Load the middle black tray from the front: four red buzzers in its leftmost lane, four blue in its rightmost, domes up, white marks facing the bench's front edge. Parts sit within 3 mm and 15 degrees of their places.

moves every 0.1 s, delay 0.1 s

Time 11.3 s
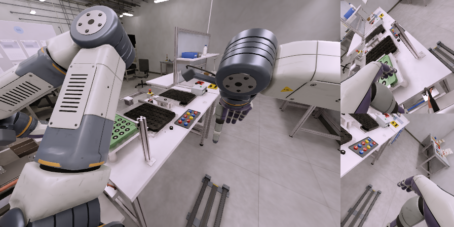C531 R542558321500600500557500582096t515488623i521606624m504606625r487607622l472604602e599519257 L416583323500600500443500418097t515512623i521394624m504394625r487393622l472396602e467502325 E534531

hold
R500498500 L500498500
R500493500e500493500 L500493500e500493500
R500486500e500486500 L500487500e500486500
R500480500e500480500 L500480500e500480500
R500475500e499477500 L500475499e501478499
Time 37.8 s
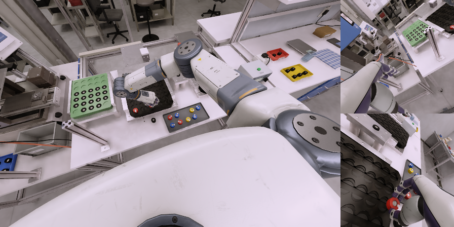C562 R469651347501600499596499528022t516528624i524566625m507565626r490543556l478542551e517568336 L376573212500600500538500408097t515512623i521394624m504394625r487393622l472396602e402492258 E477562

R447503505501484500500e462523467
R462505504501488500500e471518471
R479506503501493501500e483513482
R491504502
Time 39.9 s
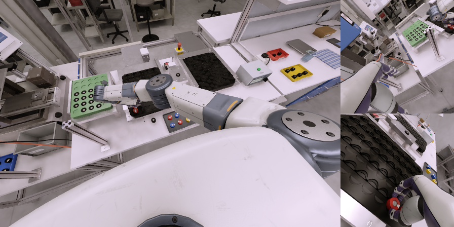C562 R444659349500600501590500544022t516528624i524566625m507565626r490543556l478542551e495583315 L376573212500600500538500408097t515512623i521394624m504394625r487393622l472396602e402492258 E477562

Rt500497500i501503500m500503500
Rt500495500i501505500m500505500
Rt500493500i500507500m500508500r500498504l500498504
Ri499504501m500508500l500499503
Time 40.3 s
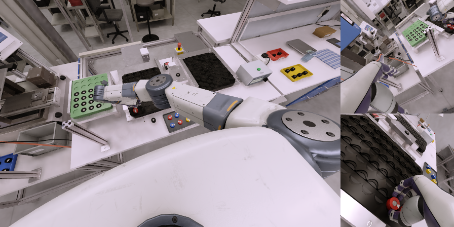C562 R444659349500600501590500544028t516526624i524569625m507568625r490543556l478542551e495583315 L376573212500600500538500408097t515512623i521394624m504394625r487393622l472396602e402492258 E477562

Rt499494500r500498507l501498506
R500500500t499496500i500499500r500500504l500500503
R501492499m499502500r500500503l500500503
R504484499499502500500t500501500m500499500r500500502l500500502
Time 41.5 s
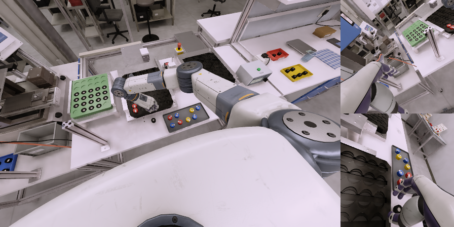C562 R474654340499600501599501485036t515521624i524572625m506572625r490540566l478540559e525583334 L376573212500600500538500408097t515512623i521394624m504394625r487393622l472396602e402492257 E477562

R555511485499532500500e551485516
R548513487499528500500e548492509
R536515490498521500500e537501503
R523514493498514500500
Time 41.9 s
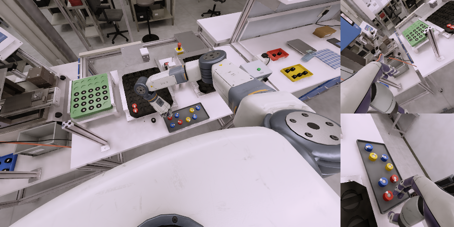C562 R496658334500600501583501445036t515521624i524572625m506572625r490540566l479539560e546578340 L376573212500600500538500408097t515512623i521394624m504394625r487393622l472396602e402492257 E477562

R511509497499507500500
hold
hold
hold
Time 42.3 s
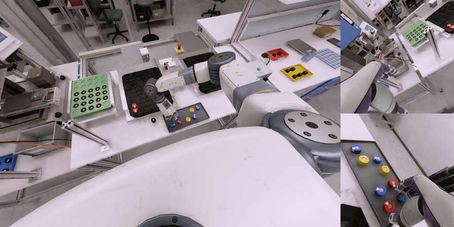C562 R502662332500600500575500434036t515521624i524572625m506572625r490540566l479539560e553580340 L376573212500600500538500408097t515512623i521394624m504394625r487393622l472396602e402492257 E477562

hold
R500507500
R499513500
R500514499
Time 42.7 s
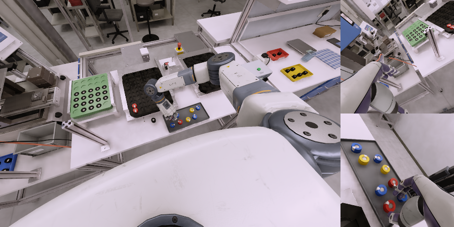C562 R502664332500600500576500434036t515521624i524572625m506572625r490540566l479539560e552580340 L376573212500600500538500408097t515512623i521394624m504394625r487393622l472396602e402492258 E477562

R500511500
R500509500
R500506500
R500503500
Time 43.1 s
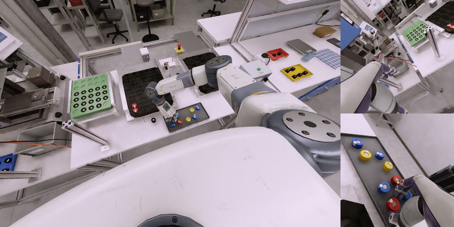C562 R502668332500600500576500434036t515521624i524572625m506572625r490540566l479539560e551583339 L376573212500600500538500408097t515512623i521394624m504394625r487393622l472396602e402492258 E477562

hold
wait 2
Rt500505500i500495500m500495500
hold
Rt500505500m500495500
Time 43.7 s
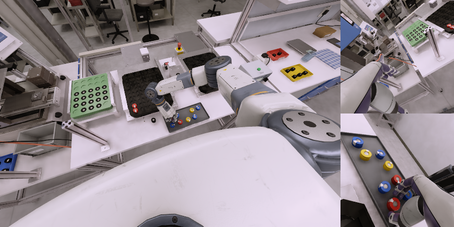C562 R502668332500600500576500434035t515522624i524572625m506572625r490540566l479539560e551583339 L376573212500600500538500408097t515512623i521394624m504394625r487393622l472396602e402492258 E477562

Rt500504500i500495500m500495500
Rt500504500i500495500m500495500
Rt500499500m500499500
R500495500t500506499i499499500m500498499
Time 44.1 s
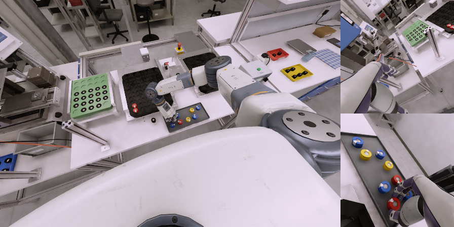C562 R502668332500600500576500434025t515526625i524566626m506566626r490540566l479539560e551583339 L376573212500600500538500408097t515512623i521394624m504394625r487393622l472396602e402492258 E477562

R500487500t501514496i499496498m500495497r500500498l500500498
R500477500t502522493i498493497m499491496r500500497
R500470500i499491497l501500497
R501473500i498490497m499490496r500500497l501501497
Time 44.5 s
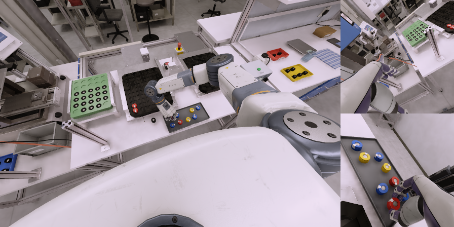C562 R502663332500600500576500435023t515528624i524566625m506566625r490540564l479539558e552580340 L376573212500600500538500408097t515512623i521394624m504394625r487393622l472396602e402492257 E477562

R500485500r500500497
Rr500500497l500500498
Rr500500497l500500498
hold
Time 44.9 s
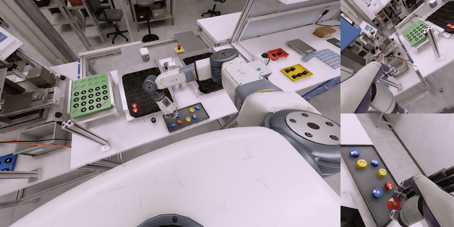C562 R502656332500600500576500435022t515529624i523566625m506566625r490540561l479540555e554577341 L376573212500600500538500408097t515512623i521394624m504394625r487393622l472396602e402492258 E477562

R499500501500502499500r500501497l500501498
R491497504500508500500
R482494507500517500500
R471493512500527500500t501519495r499501498l500501498
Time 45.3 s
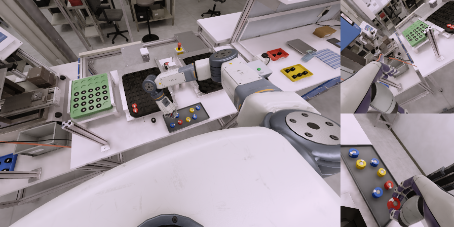C562 R501656333500600500573500431022t515529624i523566625m506566625r491540558l479540553e553577341 L376573212500600500538500408097t515512623i521394624m504394625r487393622l472396602e402492258 E477562

R462494515500535500500
R456494518500540500500
R455495518500542500500t500519494r500502499
R454495518501543501500
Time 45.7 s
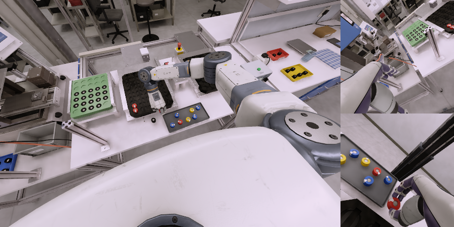C562 R487653339501600500535499406022t515529624i523566625m506566625r490541556l478541551e547579340 L376573212500600500538500408097t515512623i521394624m504394625r487393622l472396602e402492257 E477562

R455496518501542501500
R455496519501542501500
R455497519501543501500
R454498519501543501500
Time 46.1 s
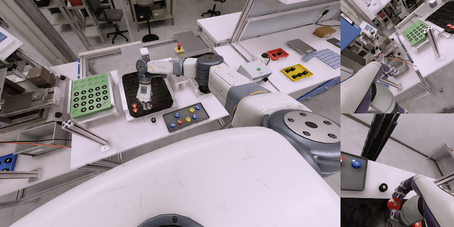C562 R468651347501600500476500403022t514529624i523566625m506566625r490543556l478541551e540581339 L376573212500600500538500408097t515512623i521394624m504394625r487393622l472396602e402492258 E477562

R455499518501542501500
R457500517501540501500
R461502516501536501500
R470504512500528501500
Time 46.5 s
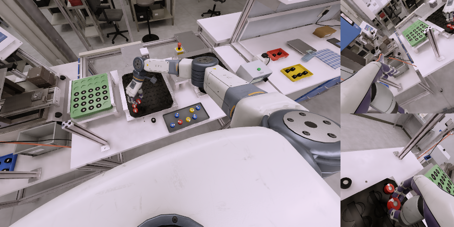C562 R450651354501600500426500433022t514529624i523566625m506566625r490543556l478541551e535582337 L376573212500600500538500408097t515512623i521394624m504394625r487393622l472396602e402492258 E477562

R480506508501519501500
R490505504501510501500
hold
hold
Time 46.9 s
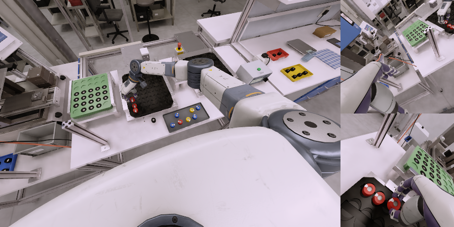C562 R441653358500600500409500458022t514529624i523566625m506566625r490543556l478541551e531582336 L376573212500600500538500408097t515512623i521394624m504394625r487393622l472396602e402492258 E477562

hold
R501506499500496500500
R501512499500493500500
R501514499
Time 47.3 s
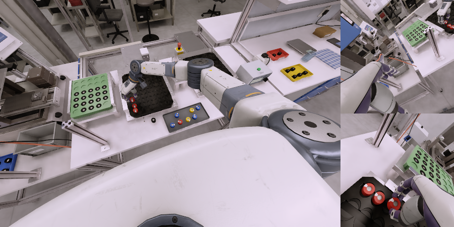C562 R441653358500600500410500456022t514529624i523566625m506566625r490543556l478541551e531583336 L376573212500600500538500408097t515512623i521394624m504394625r487393622l472396602e402492258 E477562

R500511500
R500509500
R500506500
hold
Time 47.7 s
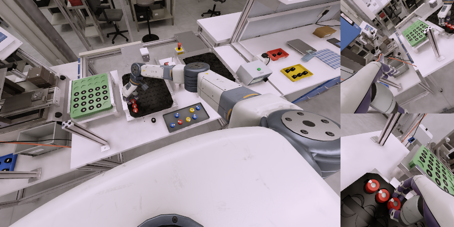C562 R441658358500600500412500452022t514529624i523566625m506566625r490543556l478541551e528585334 L376573212500600500538500408097t515512623i521394624m504394625r487393622l472396602e402492257 E477562

R500501500
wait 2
Rt500510498i500495499m500495499
Rt501500500i500500501m500499500
Rt500498500i500502500m500502500
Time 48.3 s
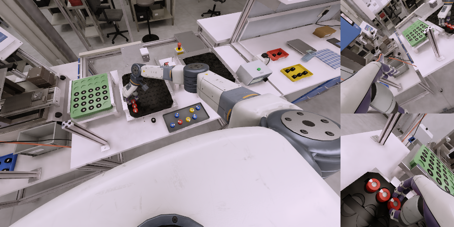C562 R441659358500600500412500452022t514528624i523566625m506566625r490543556l478541551e528586334 L376573212500600500538500408097t515512623i521394624m504394625r487393622l472396602e402492258 E477562

Rt500496500i499504500m500504500
Rt500494500i500507500m500506500r500499502l500499501
Rt500493500i500507500m500506500r500497503l500498505
Rt501493500i500506500m501505500r500498506l500499504
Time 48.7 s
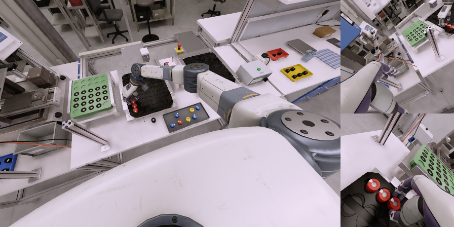C562 R441659358500600500412500452029t514526624i523570625m506570625r490543556l478541551e528586334 L376573212500600500538500408097t515512623i521394624m504394625r487393622l472396602e402492258 E477562

Rt501495500i500505500m501502500r500499504l500499503
R500496500r500500503l501500502
R501488500500499500500t500501500r500500502
R509483496500494500500t500502500i501498500m500499500r500500502l501500502
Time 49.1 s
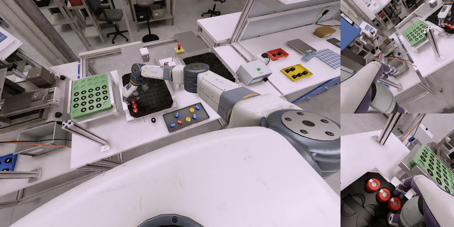C562 R442659358500600500412500452041t515519624i523576625m506574625r490540561l478539555e528585334 L376573212500600500538500408097t515512623i521394624m504394625r487393622l472396602e402492258 E477562

R525486489500486500500i500496500r500500502
R540492483500478500500r500500502l500500502
R551495479500472500500t500501500i500498500r500500502
R555498477500469499500r500500502l500500502
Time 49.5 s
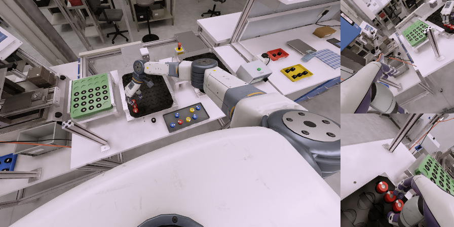C562 R450653354500600500422500438038t515520624i524573625m506573625r490540564l479539557e537583338 L376573212500600500538500408097t515512623i521394624m504394625r487393622l472396602e402492258 E477562

R556501476499468499500
R556502476499468499500r500500501
R557504476499468499500
R556505476499468499500
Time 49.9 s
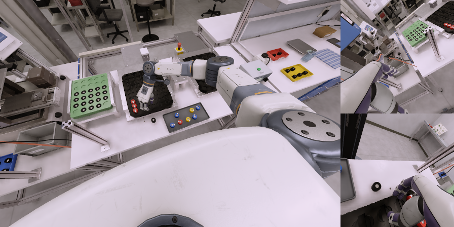C562 R473653344500600501455501410037t515521624i524573625m506573625r490540566l479539559e552582339 L376573212500600500538500408097t515512623i521394624m504394625r487393622l472396602e402492257 E477562

R556506476499468499500
R556507476499469499500
R556508477499469499500
R553509477499470499500
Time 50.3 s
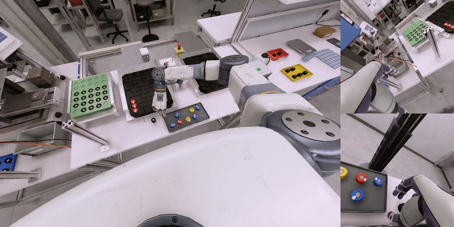C562 R495655334500600501498501400037t515521624i524573625m506573625r490540566l479539559e565581338 L376573212500600500538500408097t515512623i521394624m504394625r487393622l472396602e402492257 E477562

R549511479499472499500
R539512483500478499500
R527512489500485500500
R515510494500491500500
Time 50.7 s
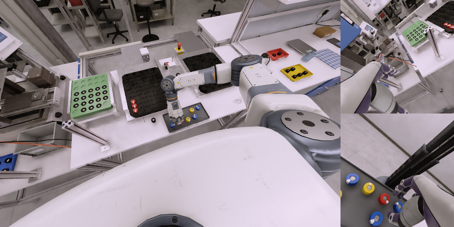C562 R515659326500600501535501406037t515521624i524573625m506573625r490540566l479539559e575580337 L376573212500600500538500408097t515512623i521394624m504394625r487393622l472396602e402492258 E477562

R507506497
hold
hold
R500506500e496500501
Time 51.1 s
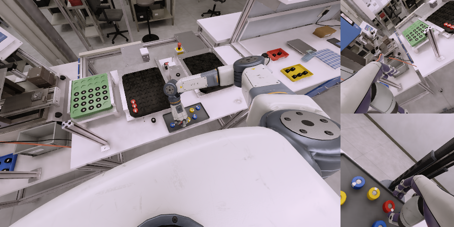C562 R519662324500600501543501410037t515521624i524573625m506573625r490540566l479539559e577580336 L376573212500600500538500408097t515512623i521394624m504394625r487393622l472396602e402492257 E477562

R500512500
R500514500
R500512500
R500508500
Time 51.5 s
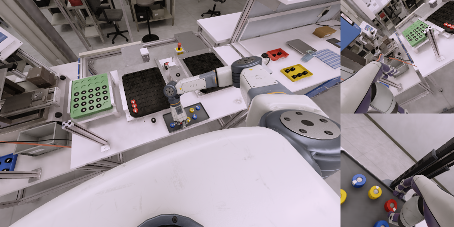C562 R519666324500600500543500410037t515521624i524573625m506573625r490540566l479539559e575582336 L376573212500600500538500408097t515512623i521394624m504394625r487393622l472396602e402492258 E477562

R500506500
hold
hold
hold
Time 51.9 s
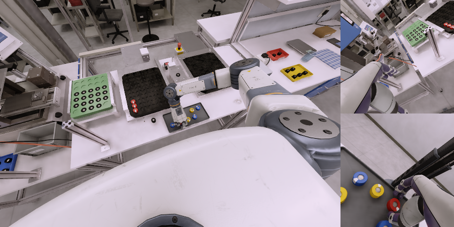C562 R519668324500600500543500410037t515521624i524573625m506573625r490540566l479539559e575583335 L376573212500600500538500408097t515512623i521394624m504394625r487393622l472396602e402492258 E477562

Rt500504500i500495500m500495500
hold
Rt500504500i500495500m500495500
Rt500504500i500495500m500495500
Rt499504500i500495500m500495500
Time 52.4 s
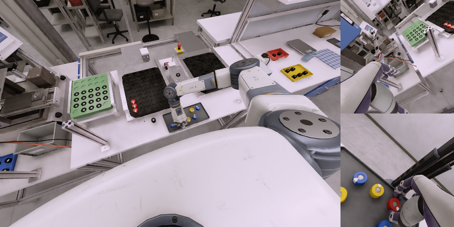C562 R519668324500600501543501410028t516525624i524568625m506568625r490540566l479539559e575583335 L376573212500600500538500408097t515512623i521394624m504394625r487393622l472396602e402492257 E477562

Rt499501500i500495500m500495500
Rt500504499i499498499m500498499
Rt501512497i499496498m500496498r500500498l500500498
Rt502520494i499493497m499493496r500500497
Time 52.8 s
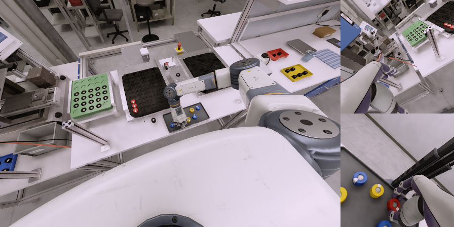C562 R519668324500600501543501410025t515525625i524564626m506565626r490540566l479539559e575583335 L376573212500600500538500408097t515512623i521394624m504394625r487393622l472396602e402492258 E477562

Rt502521494i499491497m499491496l501500497
R500499500r500500497
R500491500i498490498r500500497l501501498
R500482500l501500498
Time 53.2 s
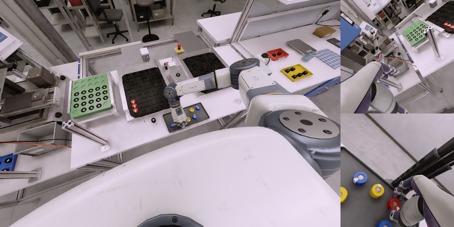C562 R519668324500600501543501410022t515528624i524565625m506565625r490540563l479539557e575583335 L376573212500600500538500408097t515512623i521394624m504394625r487393622l472396602e402492257 E477562

R500473500r500500497l500500498
R500469500
R500478500499500499500i499490497r500501497l500500498
R500491500
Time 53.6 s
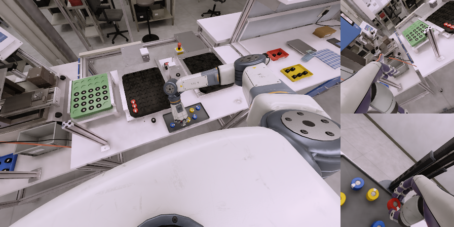C562 R519659324500600501543501410022t515527624i523565626m506565625r490540560l479540554e578578336 L376573212500600500538500408097t515512623i521394624m504394625r487393622l472396602e402492257 E477562

hold
Rr499501498l500501498
hold
R495499503500496500500
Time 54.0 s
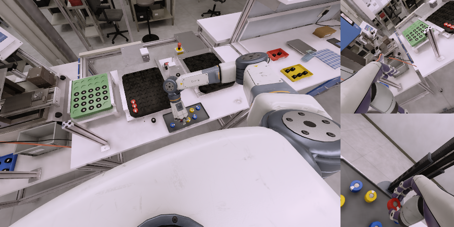C562 R519656324501600500543500410022t515527624i524564626m506565625r490541557l479540552e578577336 L376573212500600500538500408097t515512623i521394624m504394625r487393622l472396602e402492257 E477562

R485496508500489500500
R472494514500479500500r500502499l500501499
R460493520500471500500
R452494524500465500500
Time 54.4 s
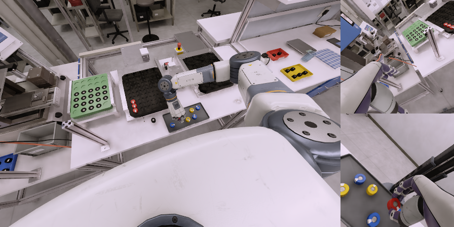C562 R513655327500600500556500417022t515527624i524564626m506565625r490542556l478541551e569577339 L376573212500600500538500408097t515512623i521394624m504394625r487393622l472396602e402492258 E477562

R448495526500463500500e430491505
R447495526500461500500e428482501
R447495527501461500500e430479496
R448496527501461500500e438485490
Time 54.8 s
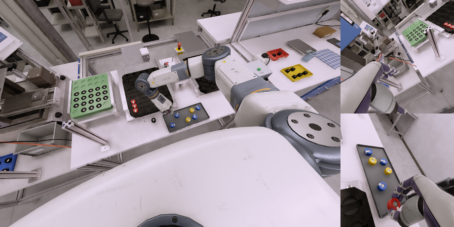C562 R493653337500600499589499455022t515527624i524564626m506565625r490543555l478542550e542574341 L376573212500600500538500408097t515512623i521394624m504394625r487393622l472396602e402492257 E477562

R448497527501461500500
R448497527501461501500
R447497527501461501500e459502481
R448498527501461500500e467512479
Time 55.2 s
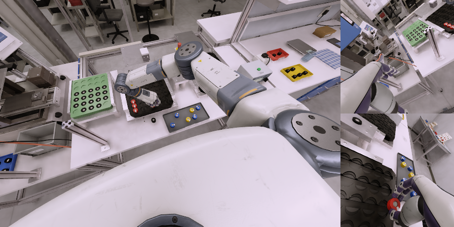C562 R472651349500600499600500508022t515527624i524564626m506565625r490543555l478542550e519569336 L376573212500600500538500408097t515512623i521394624m504394625r487393622l472396602e402492258 E477562

R448500526501461500500e471517478
R449501526501462501500e475515479
R453502524501465501500e479515480
R462504520501471501500e484514483
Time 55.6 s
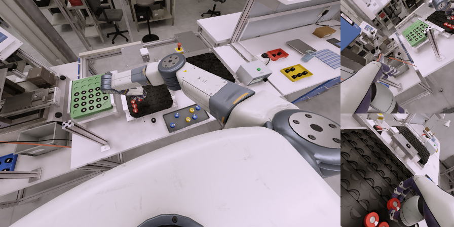C562 R451651360501600499581500559022t515527624i524564626m506565625r490543555l478542550e505574327 L376573212500600500538500408097t515512623i521394624m504394625r487393622l472396602e402492258 E477562

R473506515501478501500e488511487
R483506510501487501500e493509489
R493504505501494501500
hold
